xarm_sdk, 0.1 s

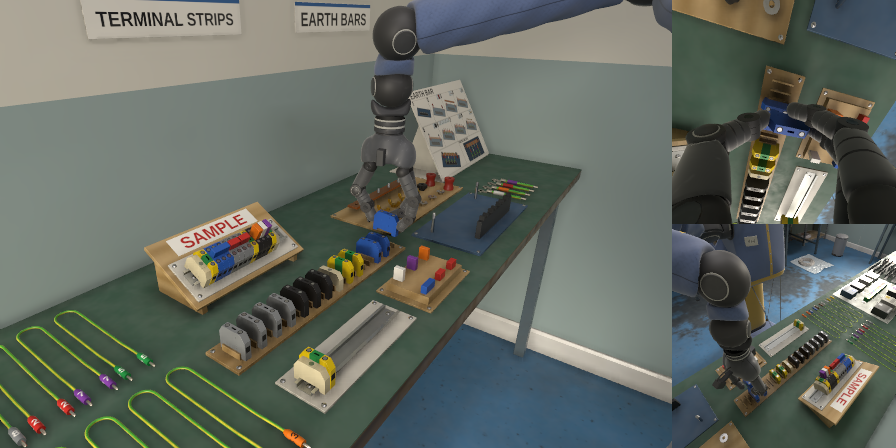R 711 -425 92, 0 0 -100, -96 -29 0, 33, tips 0 -28 175, 15 13 173, -15 42 179. Camera 203 308 473, 60 -68 -41, -75 -66 1
arm.set_servo_cartesian([711.0, -424.7, 92.2, 180.0, 0.0, -73.4])
arm.set_gripper_position(186)
arm.move_thumb(0.0, -28.5, 175.0)
arm.move_index(15.2, 12.7, 172.9)
arm.move_middle(-15.2, 42.2, 178.9)

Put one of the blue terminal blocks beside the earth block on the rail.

arm.set_servo_cartesian([690.9, -379.5, 94.5, 179.7, 0.1, -73.4])
arm.set_gripper_position(139)
arm.move_thumb(0.0, -25.5, 174.5)
arm.move_index(15.2, 24.8, 176.3)
arm.move_middle(-15.2, 24.2, 175.9)
